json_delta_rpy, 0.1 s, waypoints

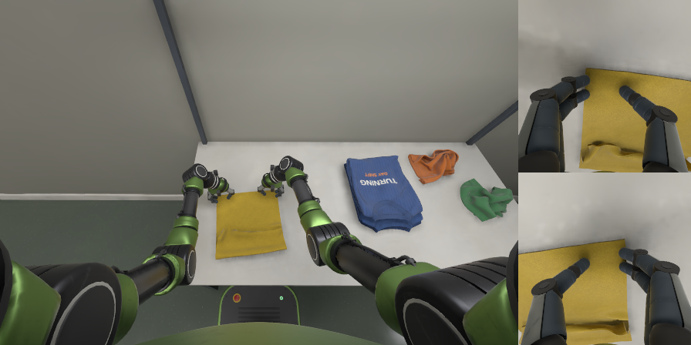R 569 -56 823, 0 0 -100, 3 -100 0, 42, tips 0 -30 146, 12 28 146, -12 29 147. L 544 177 823, 0 0 -100, 17 -99 0, 42, tips 0 30 146, 12 -29 147, -12 -29 147. Base. Head 0 57. Camera 104 0 1740, 54 0 -84, 0 -100 0

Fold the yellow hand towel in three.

{"right": {"position": {"x": 0.0, "y": 2.0, "z": -8.0}, "rotation": {"roll": -0.1, "pitch": 0.0, "yaw": -0.2}, "thumb": {"thumb_x": 0.0, "thumb_y": -0.2, "thumb_z": 0.0}, "index": {"index_x": 0.0, "index_y": 1.1, "index_z": 1.0}, "middle": {"middle_x": 0.0, "middle_y": -0.6, "middle_z": 0.1}}, "left": {"position": {"x": 0.0, "y": -2.0, "z": -6.0}, "thumb": {"thumb_x": 0.0, "thumb_y": -0.7, "thumb_z": 0.0}, "index": {"index_x": 0.0, "index_y": -0.2, "index_z": 0.0}, "middle": {"middle_x": 0.0, "middle_y": -0.2, "middle_z": 0.0}}, "base": {"forward": -0.3, "left": 0.0, "turn_left": 0.0}, "head": {"pan": -0.5, "tilt": 0.1}}
